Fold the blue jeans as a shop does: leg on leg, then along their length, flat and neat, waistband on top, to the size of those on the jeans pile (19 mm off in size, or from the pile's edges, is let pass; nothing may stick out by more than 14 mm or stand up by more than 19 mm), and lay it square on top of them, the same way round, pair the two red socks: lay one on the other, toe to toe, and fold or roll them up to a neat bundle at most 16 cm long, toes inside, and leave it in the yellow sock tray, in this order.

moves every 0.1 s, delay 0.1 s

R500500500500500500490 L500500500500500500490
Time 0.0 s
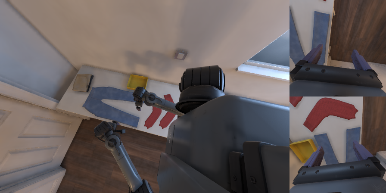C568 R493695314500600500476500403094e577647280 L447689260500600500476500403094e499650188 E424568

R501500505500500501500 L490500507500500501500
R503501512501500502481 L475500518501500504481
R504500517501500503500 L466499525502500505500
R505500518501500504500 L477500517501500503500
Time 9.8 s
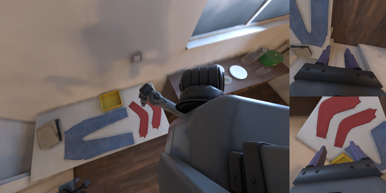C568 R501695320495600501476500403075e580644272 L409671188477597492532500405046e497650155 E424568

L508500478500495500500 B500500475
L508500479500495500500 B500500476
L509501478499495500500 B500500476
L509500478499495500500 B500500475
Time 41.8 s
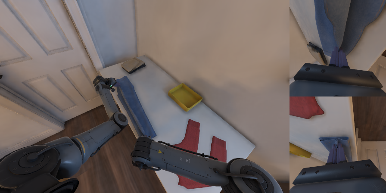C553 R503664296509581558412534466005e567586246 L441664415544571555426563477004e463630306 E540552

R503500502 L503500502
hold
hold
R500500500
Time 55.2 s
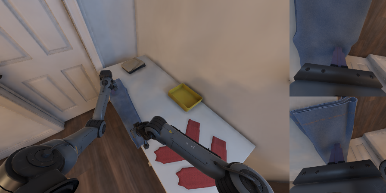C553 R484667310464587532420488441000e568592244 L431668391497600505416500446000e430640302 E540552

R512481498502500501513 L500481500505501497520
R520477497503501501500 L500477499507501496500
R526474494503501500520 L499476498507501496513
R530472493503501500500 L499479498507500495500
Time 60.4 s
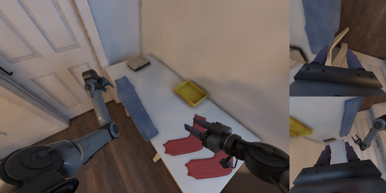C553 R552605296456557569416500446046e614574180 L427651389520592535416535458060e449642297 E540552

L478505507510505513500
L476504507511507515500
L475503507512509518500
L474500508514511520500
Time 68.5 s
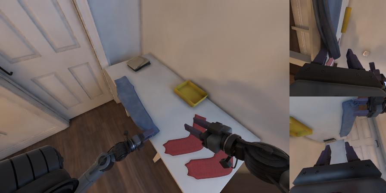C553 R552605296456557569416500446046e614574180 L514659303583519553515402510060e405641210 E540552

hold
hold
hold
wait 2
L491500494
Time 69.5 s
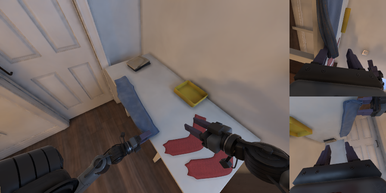C553 R552605295456557569416500446046e614574180 L508659299583518553515402510060e400636207 E540552

L493501495501500498500
L495508498501500498500
L497515500502500497500
L498520502503500496500
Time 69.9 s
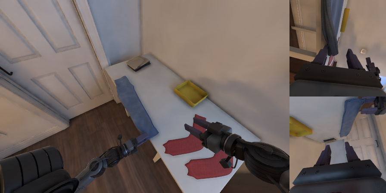C553 R552605296456557569416500446046e614574180 L504661297583515553512401508060e396633205 E540552

L497522505502500496500
L493517513502500497500e502508510
L488510521
L485505528500500499500
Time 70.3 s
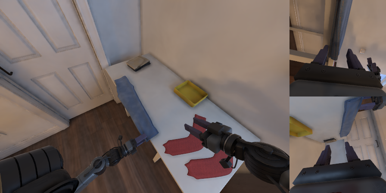C553 R552605296456557569416500446046e614574180 L502669299584508554506400504060e397636209 E540552

L482502533
L480500537
L478499539
L479499537
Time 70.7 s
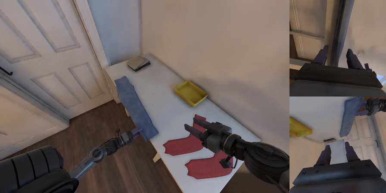C553 R552605296456557569416500446046e614574180 L494670314584507554505400504060e393639218 E540552

L481499533
L486499525
L491498516
L496494507500500501500e499500502
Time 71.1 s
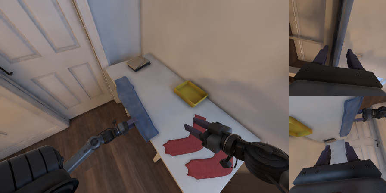C553 R552605296456557569416500446046e614574180 L486670328584507554505400504060e389641229 E540552

L499489501499500503500
L501484497498500503500
L501481496498500503500
L504482493498500504500
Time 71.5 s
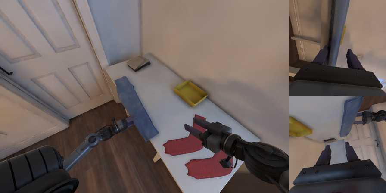C553 R552605296456557569416500446046e614574180 L485665330584510553509401506060e388640229 E540552

L508485489497500505500
L511491486497500504500
L513497486498500502500
L515500487
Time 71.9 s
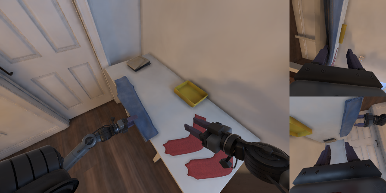C553 R552605296456557569416500446046e614574180 L488659325583518553515402510060e387639227 E540552

L515500488
L514500489
L514500489
L515500489
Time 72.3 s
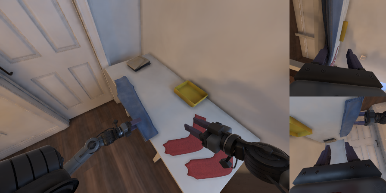C553 R552605296456557569416500446046e614574180 L494659320583519553516402511060e390640224 E540552

L515500490
L514500490
L514501489
L514501489e513503490
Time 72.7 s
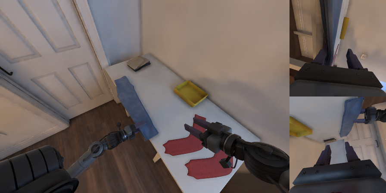C553 R552605296456557569416500446046e614574180 L501659315583519553516402510060e394641221 E540552

L513500489
L514499489
L513500490
L513500490
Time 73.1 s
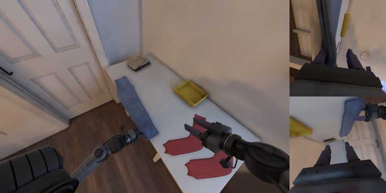C553 R552605296456557569416500446046e614574180 L507659310583519553516402511060e399642217 E540552

L514500489
L514500489
L512500490
L507500494
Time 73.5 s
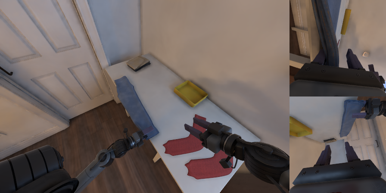C553 R552605296456557569416500446046e614574180 L513659305583519553516402510060e404642213 E540552

hold
hold
hold
hold
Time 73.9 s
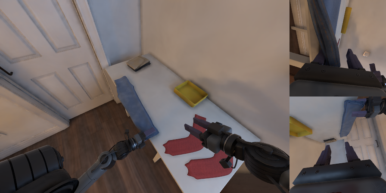C553 R552605296456557569416500446046e614574180 L515659304583519553516402511060e405642212 E540552

L500501500500500500489
L499503500501500500476
L499504500501500499500
L499504499500500499464
L499505499
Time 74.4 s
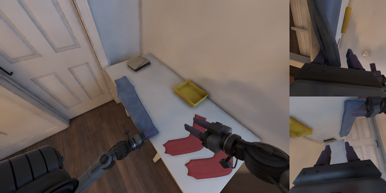C553 R552605296456557569416500446046e614574180 L515660304583518553515402510058e405642212 E540552

L500504500501500499468
L500504500
L499503500500500499492
L499503499500500499494
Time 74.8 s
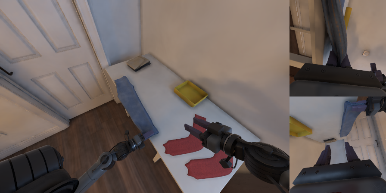C553 R552605296456557569416500446046e614574180 L514662304583516553514401509013e404642212 E540552

L499504499501500500495
L500502500501500500495
L500501500500500500495
L500500500
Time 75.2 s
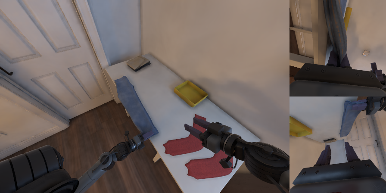C553 R552605296456557569416500446046e614574180 L514663303583515553513401508011e404642212 E540552

hold
hold
L500495500495499495500
L499490501491498491500
L498488502489498490500
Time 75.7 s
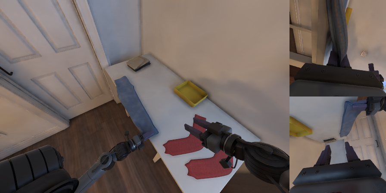C553 R552605296456557569416500446046e614574180 L514662303584514553508401514011e404642212 E540552

L498488502489498489500e504499495
L498488503489498489500e505499495
L498488503489499489500e503500498
L497487505488499489500
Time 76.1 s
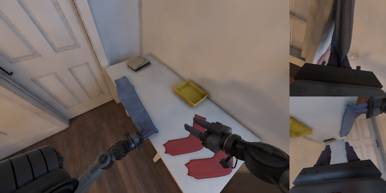C553 R552605296456557569416500446046e614574180 L513657305584510554491405530011e406641210 E540552

L496485507488499489500
L494484509488498489500
L493485511487499489500
L492485512487499489500
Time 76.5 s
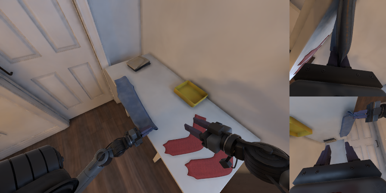C553 R552605296456557569416500446046e614574180 L511650308584505554475416547010e406642210 E540552

L491485514487499489500
L491487515487500489500
L491488515487500489500
L491490515487499490500
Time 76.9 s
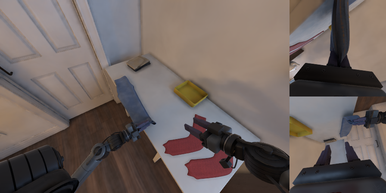C553 R552605296456557569416500446046e614574180 L507644314584502553462432563010e405643214 E540552

L491491515486499490500
L490492516486500490500
L489492517486500491500
L488492518486500491500
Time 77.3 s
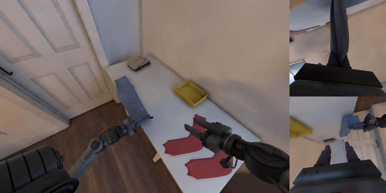C553 R552605296456557569416500446046e614574180 L502640321584501554453453575010e404645219 E540552

L489493518486500490500
L489494519486499490500
L488495519486500491500
L487496519486500491500e499504515
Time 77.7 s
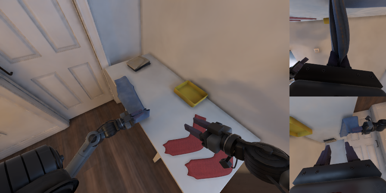C553 R552605296456557569416500446046e614574180 L497637329584500554447478582010e402647226 E540552

L487498520485500490500
L488501520485500490500
L488502520486500491500
L487504520486499492500
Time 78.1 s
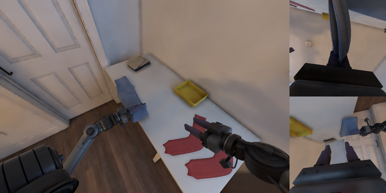C553 R552605296456557569416500446046e614574180 L491637338584500554446505584010e401648233 E540552

L486505521485499492500
L486507522485500491500
L487509522486500491500
L487510521485500491500
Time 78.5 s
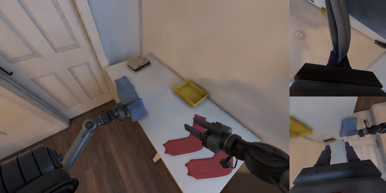C553 R552605296456557569416500446046e614574180 L485639348584501554448531580010e400649240 E540552

L488510519485500491500
L489511517485499492500
L490511516486499492500
L490511515486500492500
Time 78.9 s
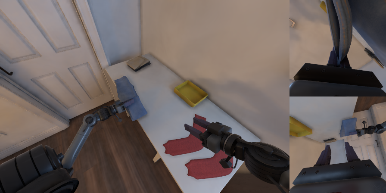C553 R552605296456557569416500446046e614574180 L480644356584502554454555570010e400650246 E540552

L491511513485500493500
L492512513485499494500
L493513512485499493500
L493514511485499493500
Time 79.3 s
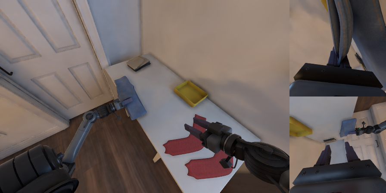C553 R552605296456557569416500446046e614574180 L476649362584505554461574555010e400650251 E540552

L493515510485499494500
L494515510485499494500
L494516509485499493500
L495517508485498493500
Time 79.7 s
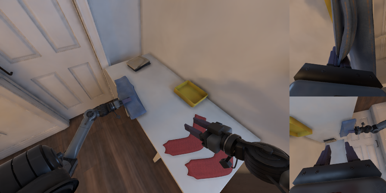C553 R552605296456557569416500446046e614574180 L473656367584508553469588535010e402651255 E540552

L496516506487498494500
L498510503492499497500
L499503501497500499500
hold
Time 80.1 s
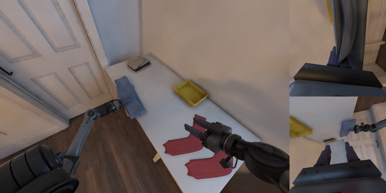C553 R552605296456557569416500446046e614574180 L472661369584511554475595520010e403651258 E540552

L500500501
hold
L500500500
L500500500500500500510
L500497499500500500505
L500494499500500500520
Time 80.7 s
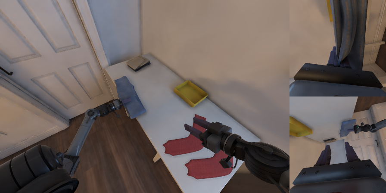C553 R552605296456557569416500446046e614574180 L472662369584511553475595520010e403651258 E540552

L500494499
L501495499500500500512
L501497500502500501500
L500499501505500503515
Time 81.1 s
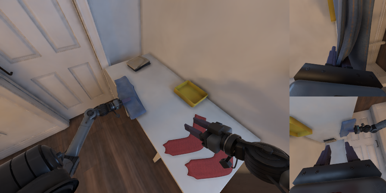C553 R552605296456557569416500446046e614574180 L472659369584511553475595520019e403651257 E540552

L498499502509501505500
L495498505512502507500
L492498509513502508500
L490497511513502509505
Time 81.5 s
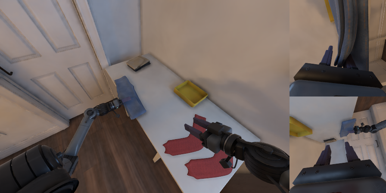C553 R552605295456557569416500446046e614574180 L471658370584510554468589533034e401650259 E540552

L488495512513501509500
L486494514514501509503
L485493513514502509500
L485492511514502509500
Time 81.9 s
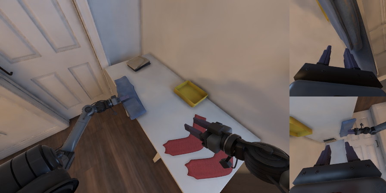C553 R552605296456557569416500446046e614574180 L466657375584511554458575551042e396647264 E540552

L483493505514502509500
L481495499514502509504
L476496494515501509500
L473496491515501509500
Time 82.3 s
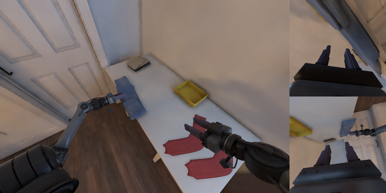C553 R552605296456557569416500446046e614574180 L458654378584511553450555567046e389642266 E540552

L473497489515502510500
L475498489515502510504
L480498491515502509500
L486499493515502509500
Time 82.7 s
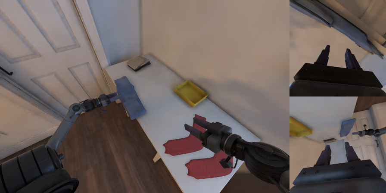C553 R552605296456557569416500446046e614574180 L446652373584511554446530578050e381637260 E540552

L493500496514502509500
L497500498514502509503
L499500500514502509500
L499502499514502509500
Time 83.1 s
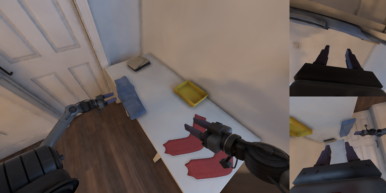C553 R552605296456557569416500446046e614574180 L442652371584510554446503584053e377634258 E540552

L498502499514501508500
L499502499514501508503
L499502499514502509500
L499503498514502509500
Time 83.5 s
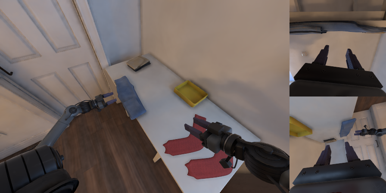C553 R552605296456557569416500446046e614574180 L442653371584510554449478583056e375632258 E540552

L499503498514502509500
L500504498514502509504
L500505499514501508500
L501505498514501508500
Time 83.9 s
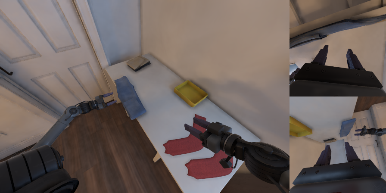C553 R552605296456557569416500446046e614574180 L441654370584510553457453577060e372629258 E540552

L501505497514502509500
L501505497514502509503
L501506497514501509500
L501507497514501509500
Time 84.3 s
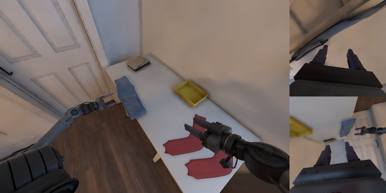C553 R552605296456557569416500446046e614574180 L442656369584509553466432565063e371628258 E540552

L501507496514502509500
L502508496514502509503
L502508496514501508500
L503508495514501508500
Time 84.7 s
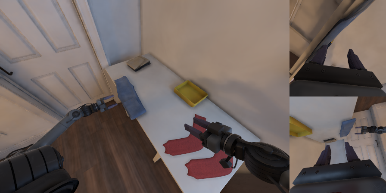C553 R552605296456557569416500446046e614574180 L442660367584510553479415549066e369626258 E540552

L503509495514502509500
L503510495514502509503
L503511494514501509500
L504511493514501509500
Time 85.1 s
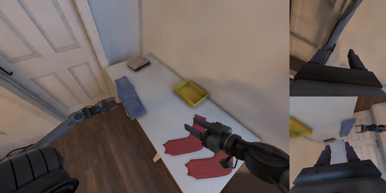C553 R552605296456557569416500446046e614574180 L444664365584509553492405529069e369625258 E540552

L505512492514502508500
L504511493514502508500
L503507496509501505500
L501502499502500502500
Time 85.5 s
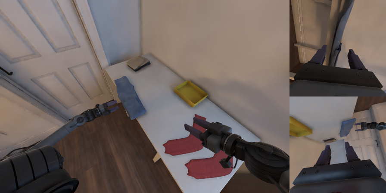C553 R552605296456557569416500446046e614574180 L445669362584508553505400507069e368625258 E540552

hold
L500500500500500500500
hold
L500500500
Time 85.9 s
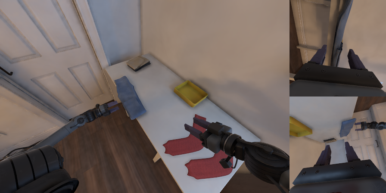C553 R552605296456557569416500446046e614574180 L446669362584509553507400505069e368625257 E540552

R500502500 L500499500
R500505500e500505500 Le500505497
R500508500e500509500 Le499508497
R500511500e500512500 Le496508497
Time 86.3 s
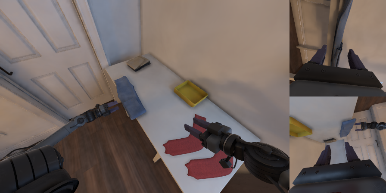C553 R552605296456557569416500446046e614574180 L446668362584509553507400505069e368625257 E540552

R500514500e500514500 L500499500e495509497
R500516500e500516500 Le495511497
R500517500e500518500 Le495512496
R500519500e500519500 Le495513496
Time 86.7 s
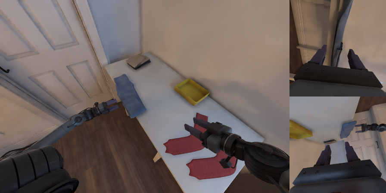C553 R552605296456557569416500446046e614574180 L446662362584509553507400505069e367623256 E540552

R500520500e500520500 Le496514496
R500519500e500519500 Le496513497
R500518500e500518500 Le496512497
R500516500e500517500 Le497512498
